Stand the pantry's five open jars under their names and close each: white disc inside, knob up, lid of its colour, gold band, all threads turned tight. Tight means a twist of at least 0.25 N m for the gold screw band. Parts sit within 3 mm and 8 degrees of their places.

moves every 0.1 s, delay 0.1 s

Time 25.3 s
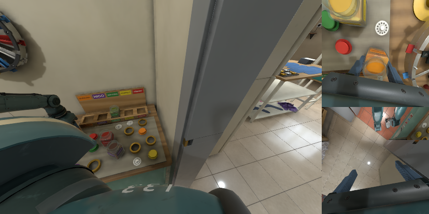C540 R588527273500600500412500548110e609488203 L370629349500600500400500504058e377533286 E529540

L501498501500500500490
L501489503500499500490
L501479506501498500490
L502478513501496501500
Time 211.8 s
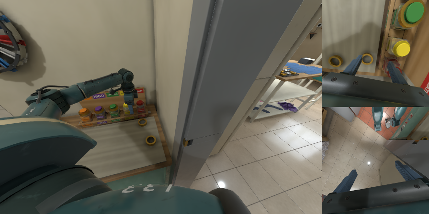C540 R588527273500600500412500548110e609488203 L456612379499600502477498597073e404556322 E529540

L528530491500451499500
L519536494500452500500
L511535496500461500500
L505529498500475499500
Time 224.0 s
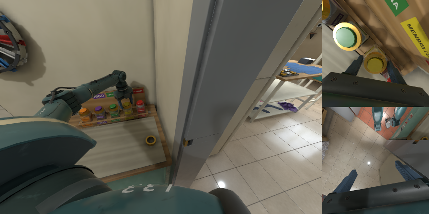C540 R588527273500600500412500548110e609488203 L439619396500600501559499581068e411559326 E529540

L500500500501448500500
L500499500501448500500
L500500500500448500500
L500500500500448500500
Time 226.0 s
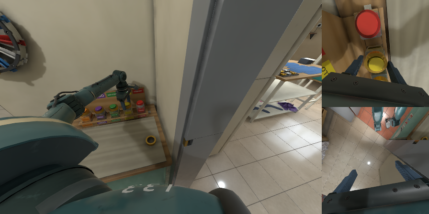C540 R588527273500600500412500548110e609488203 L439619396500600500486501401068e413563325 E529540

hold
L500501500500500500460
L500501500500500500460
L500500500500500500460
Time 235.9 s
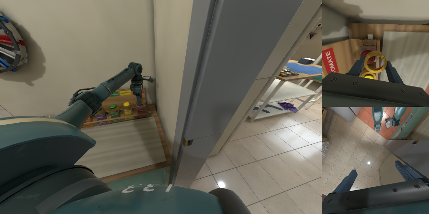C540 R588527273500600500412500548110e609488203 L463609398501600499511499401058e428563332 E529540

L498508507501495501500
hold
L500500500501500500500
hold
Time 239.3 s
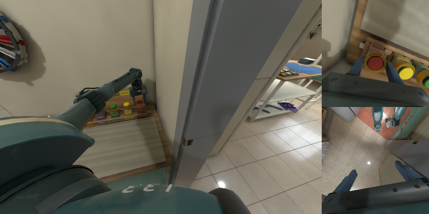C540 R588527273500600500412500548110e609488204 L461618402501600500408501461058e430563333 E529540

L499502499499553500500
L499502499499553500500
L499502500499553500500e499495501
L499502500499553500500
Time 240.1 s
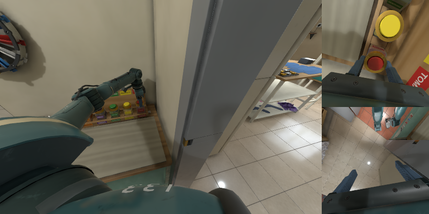C540 R588527273500600500412500548110e609488204 L461618402501600500474500597058e429561333 E529540

L499502500500552500500
L499502500499553500500
L499502500499553500500e500495501
L499502500500552501500
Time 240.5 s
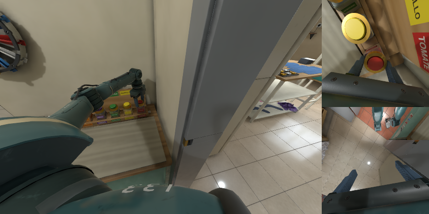C540 R588527273500600500412500548110e609488204 L461619402501600500552499586058e429560333 E529540

L499503500500553501500
L499502501499552501500
L499502501499550501500
L499503500500541500500
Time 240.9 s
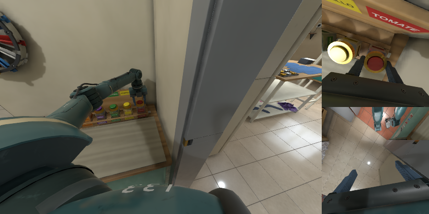C540 R588527273500600500412500548110e609488204 L461619402501600500597499523058e429559334 E529540

L499503500500530500500
L499502501500516501500
hold
hold
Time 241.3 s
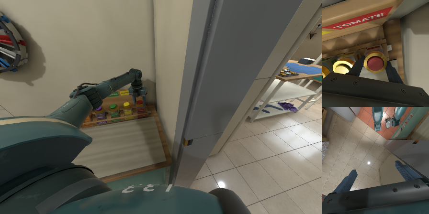C540 R588527273500600500412500548110e609488204 L461619401501600500597499477058e428559334 E529540

hold
L500501500500500500500
hold
hold
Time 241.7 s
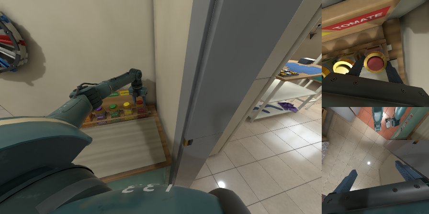C540 R588527273500600500412500548110e609488203 L461619401501600500597499476058e428559333 E529540

hold
L500500500500500500500
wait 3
L500500500500500500510
hold
hold
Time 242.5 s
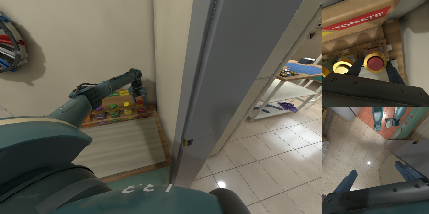C540 R588527273500600500412500548110e609488203 L461619401501600500597499476066e428559333 E529540

hold
L500500500500497501500
L500501501500488501500
L500502501500476501500
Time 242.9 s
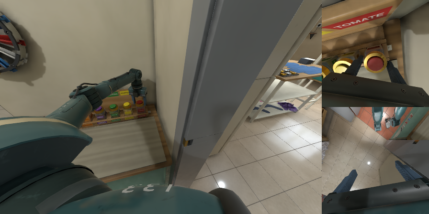C540 R588527273500600500412500548110e609488203 L461619401501600500598500480068e428559333 E529540

L500501500500462500500
L500500500500453500500
L499500500500450501500
L500501500500449501500
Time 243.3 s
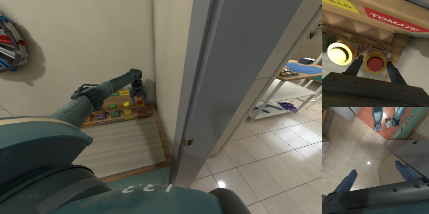C540 R588527273500600500412500548110e609488203 L461619401500600500595500530068e429560333 E529540

L500501500501448500500
L500500500501449500500e499501500
L500500500500449500500
L500500500500448500500
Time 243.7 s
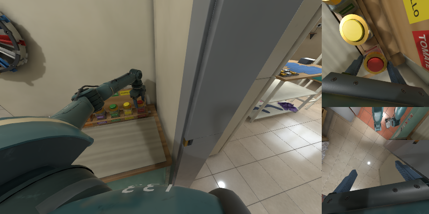C540 R588527273500600500412500548110e609488203 L461620402500600500538500593068e429561333 E529540

L500500500500448501500
L500500500500449501500
L501500500501449500500e499500500
L500500500501449500500
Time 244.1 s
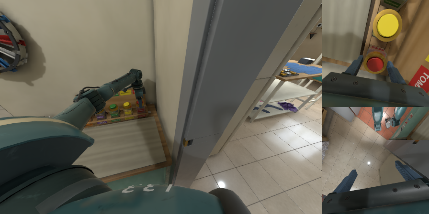C540 R588527273500600500412500548110e609488203 L461620401500600500461500592068e430563333 E529540

L499499500500449500500
L500500500500448500500
L500500500500448501500
L500500500500449500500
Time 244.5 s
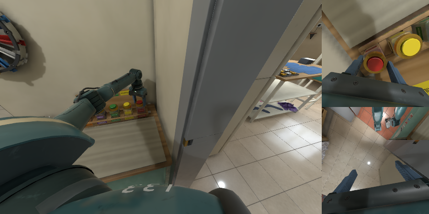C540 R588527273500600500412500548110e609488203 L461619402500600500407500537068e430563333 E529540

L500500500501449500500
L500500500501449501500
L501500500500449500500e501500500
L500501500500449500500
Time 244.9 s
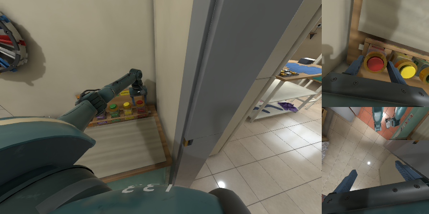C540 R588527273500600500412500548110e609488203 L461619402500600500405500469068e431565332 E529540

L499500500500448500500
L500500500500451500500
L500500500501461501500
L500500500501472501500
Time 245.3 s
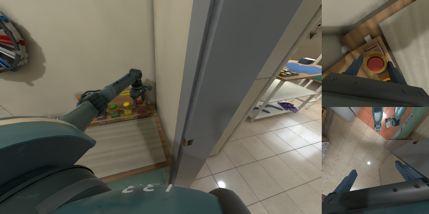C540 R588527273500600500412500548110e609488203 L461619402500600500460500409068e432566332 E529540

L501500500500485500500
L500500500
hold
hold
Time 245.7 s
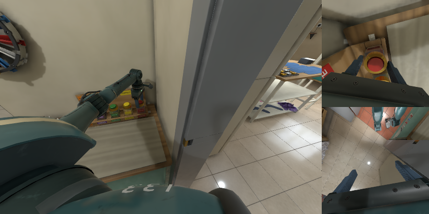C540 R588527273500600500412500548110e609488203 L461619401500600500478500403068e432567332 E529540

L500500500500500500460
L500500500500500500460
L500500500500500500460
L500500500500500500460
L500500500500503500490
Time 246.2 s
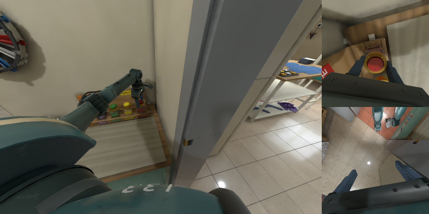C540 R588527273500600500412500548110e609488203 L461619401500600500478500402058e432567332 E529540

L500500500500513500490
L500501500500524500490
L500501500500537499500
L500501500499546499500
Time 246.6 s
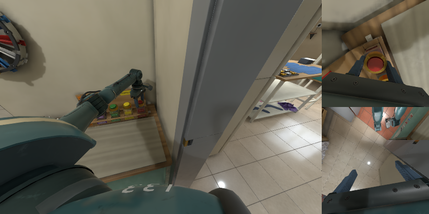C540 R588527273500600500412500548110e609488203 L461620402500600500453500412058e432567332 E529540

L500501500499550500500e498494502
L500501500499551500500
L500501500499551500500
L500501500499551500500
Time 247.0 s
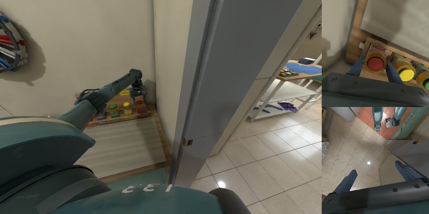C540 R588527273500600500412500548110e609488203 L461620402500600501405500469058e431565332 E529540

L500501500499551500500
L500501500499551500500
L500501500499551500500
L499501500499551500500
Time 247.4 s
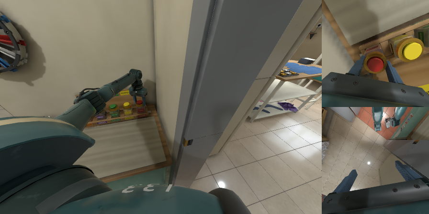C540 R588527273500600500412500548110e609488203 L461620402501600501410500544058e430564333 E529540

L499501499499551500500
L499501499499551501500e499494501
L500501500499551501500
L500501500499551501500
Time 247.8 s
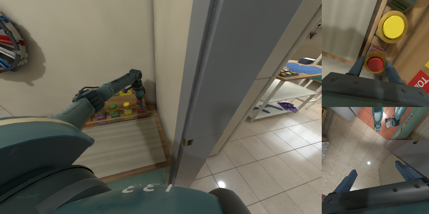C540 R588527273500600500412500548110e609488203 L461620402501600500468500595058e429563333 E529540

L500501500500552500500
L499501500499552500500
L499501500499551500500
L499501500500551501500
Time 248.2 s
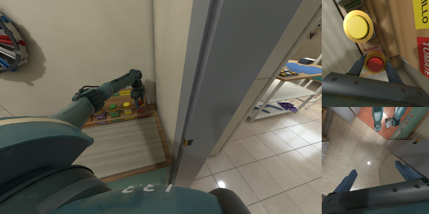C540 R588527273500600500412500548110e609488203 L461620402501600500535500594058e429562333 E529540

L499501500500551501500
L499501500500549501500
L499501500500539501500
L499501500499529501500
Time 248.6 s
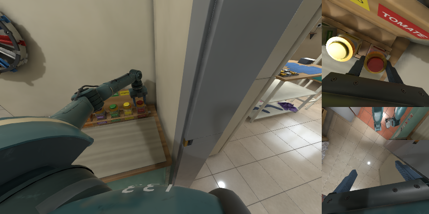C540 R588527273500600500412500548110e609488203 L461620401501600500593499537058e429561333 E529540

L499501501499520501500e502495502
L499501500500513501500
L499501500500507501500
hold
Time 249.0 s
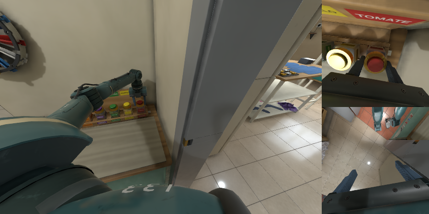C540 R588527273500600500412500548110e609488204 L461620402501600500599499514058e429560333 E529540

hold
L500500500500500500500
hold
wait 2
L500500500500500500515
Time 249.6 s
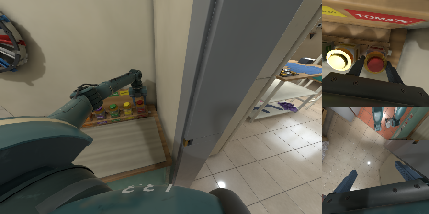C540 R588527273500600500412500548110e609488203 L461620401502600500599498513058e428560333 E529540

hold
hold
hold
L500498500
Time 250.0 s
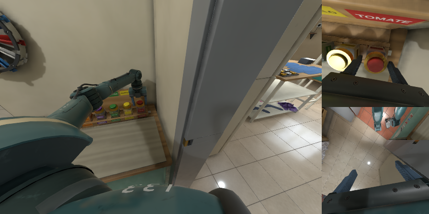C540 R588527273500600500412500548110e609488203 L461620401502600500599498513073e428560333 E529540

L500485500500502501500
L500470500500500502500
L500462494500487501500
L500461486501472500500
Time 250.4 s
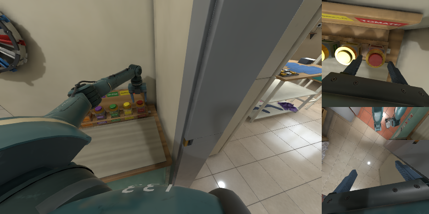C540 R588527273500600500412500548110e609488203 L461611401500600500599500515073e428557334 E529540

L499462475501462501500
L498465463500457501500
L498469454500454500500
L498472450500453500500e468492484
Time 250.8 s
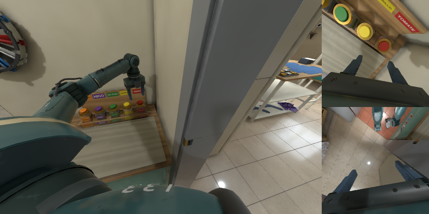C540 R588527273500600500412500548110e609488203 L461595388499600501574500567073e417554330 E529540

L498478456500460500500e474490486
L499484466499470500500
L500491481499482500500
L500497493499493500500
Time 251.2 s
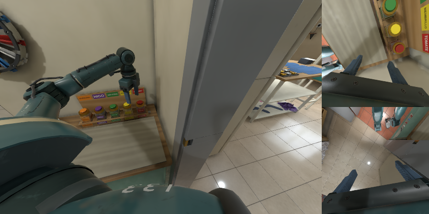C540 R588527273500600500412500548110e609488204 L460586372499600501532499595073e405551324 E529540

hold
hold
hold
hold
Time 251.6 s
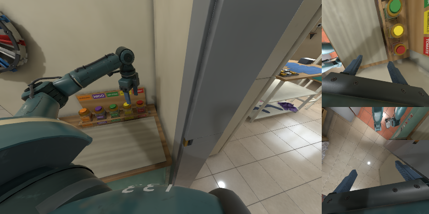C540 R588527273500600500412500548110e609488203 L460585370499600500526500597073e405550323 E529540

hold
hold
hold
hold
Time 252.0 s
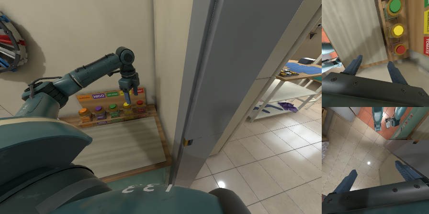C540 R588527273500600500412500548110e609488203 L460586370499600500526500597073e405550323 E529540

hold
hold
hold
hold
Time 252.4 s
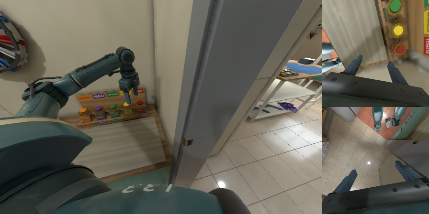C540 R588527273500600500412500548110e609488203 L460586370499600500526500597073e405550323 E529540

done
